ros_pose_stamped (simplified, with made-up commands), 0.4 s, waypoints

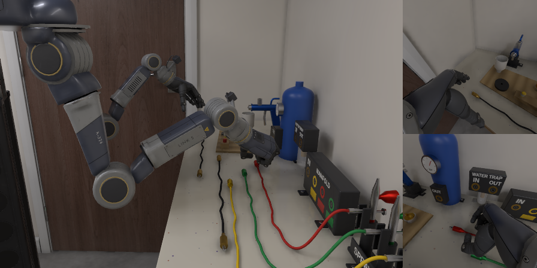R 580 -227 838, 25 49 -84, 89 -46 0, 17, tips 17 25 106, 17 69 108, 6 44 75, -10 40 66, -21 39 60. L 550 200 918, 22 -42 -88, -88 -47 0, 96, tips 15 12 123, 21 -106 124, 4 -106 125, -13 -107 122, -28 -104 102. Base. Camera 79 -946 1179, 39 87 -29, 91 -41 0
right_pose: {position: {x: 0.5801, y: -0.2270, z: 0.8383}, orientation: {x: -0.819, y: -0.499, z: -0.241, w: 0.150}}
right_gripper: {position: 0.0166}
right_thumb: {thumb_x: 0.0172, thumb_y: 0.0247, thumb_z: 0.1062}
right_index: {index_x: 0.0171, index_y: 0.0690, index_z: 0.1077}
right_middle: {middle_x: 0.0065, middle_y: 0.0435, middle_z: 0.0746}
right_ring: {ring_x: -0.0098, ring_y: 0.0398, ring_z: 0.0663}
right_little: {little_x: -0.0211, little_y: 0.0392, little_z: 0.0595}
left_pose: {position: {x: 0.5502, y: 0.1998, z: 0.9176}, orientation: {x: 0.831, y: -0.500, z: 0.209, w: 0.127}}
left_gripper: {position: 0.0960}
left_thumb: {thumb_x: 0.0150, thumb_y: 0.0120, thumb_z: 0.1231}
left_index: {index_x: 0.0211, index_y: -0.1056, index_z: 0.1242}
left_middle: {middle_x: 0.0040, middle_y: -0.1062, middle_z: 0.1253}
left_ring: {ring_x: -0.0126, ring_y: -0.1069, ring_z: 0.1215}
left_little: {little_x: -0.0282, little_y: -0.1044, little_z: 0.1022}
base: {forward: 0.0000, left: 0.0000, turn_left: 0.000}

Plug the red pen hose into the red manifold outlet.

right_pose: {position: {x: 0.5962, y: -0.1965, z: 0.7976}, orientation: {x: -0.824, y: -0.521, z: -0.190, w: 0.117}}
right_gripper: {position: 0.0167}
right_thumb: {thumb_x: 0.0167, thumb_y: 0.0240, thumb_z: 0.1065}
right_index: {index_x: 0.0169, index_y: 0.0685, index_z: 0.1079}
right_middle: {middle_x: 0.0065, middle_y: 0.0435, middle_z: 0.0749}
right_ring: {ring_x: -0.0106, ring_y: 0.0399, ring_z: 0.0659}
right_little: {little_x: -0.0209, little_y: 0.0387, little_z: 0.0592}
left_pose: {position: {x: 0.5502, y: 0.1999, z: 0.9176}, orientation: {x: 0.831, y: -0.500, z: 0.209, w: 0.128}}
